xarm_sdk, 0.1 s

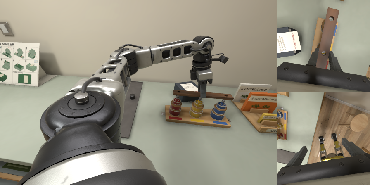R 398 14 381, 0 0 -100, 0 -100 0, 110. L 507 422 145, 21 -13 -97, -51 -86 0, 32. Base. Head 69 33. Camera 72 83 450, 31 78 -54, 93 -36 0
right.set_servo_cartesian([397.9, 14.5, 380.8, -180.0, 0.0, 0.0])
right.set_gripper_position(850)
left.set_servo_cartesian([507.0, 422.0, 145.4, -180.0, -14.4, -30.5])
left.set_gripper_position(244)
base.move(0.0, 0.0, 0.0)
head.move(68.6, 32.7)

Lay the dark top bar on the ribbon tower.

right.set_servo_cartesian([398.1, 14.5, 380.5, -180.0, 0.0, 0.0])
left.set_servo_cartesian([506.8, 423.2, 143.1, -180.0, -14.4, -30.5])
left.set_gripper_position(1)
base.move(0.0, 0.1, 0.0)
